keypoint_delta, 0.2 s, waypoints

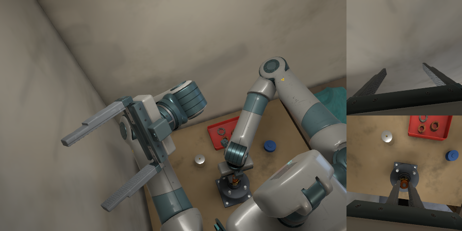R 70 1208 413, 0 100 0, 97 0 26, 27. L -212 433 169, -62 -30 -73, 25 80 -55, 128. Camera 1379, -14 84 53, 99 16 0

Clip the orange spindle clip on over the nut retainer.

R500499501461499489539500509 L500500500
